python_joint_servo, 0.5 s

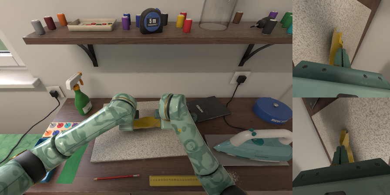R joints 33 -1 -30 107 132 128 72, 526 -74 908, 51 2 -86, -86 -2 -51, 2. L joints 51 18 -57 108 63 -125 15, 521 74 910, 52 3 -85, 85 3 52, 2. Torso joints 322. Base. Head 0 42. Camera 156 0 1365, 74 0 -67, 0 -100 0
right.servo_j([0.577, -0.019, -0.532, 1.861, 2.295, 2.238, 1.265])
right.gripper.move(0.002)
left.servo_j([0.893, 0.307, -0.990, 1.878, 1.100, -2.178, 0.263])
left.gripper.move(0.002)
torso.move(0.322)
base.move(0.000, 0.000, 0.000)
head.move(0.001, 0.735)

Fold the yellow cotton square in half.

right.servo_j([0.475, 0.005, -0.564, 1.940, 2.289, 2.163, 1.328])
left.servo_j([0.827, 0.335, -1.039, 1.948, 1.007, -2.152, 0.299])
left.gripper.move(0.000)
head.move(-0.001, 0.735)
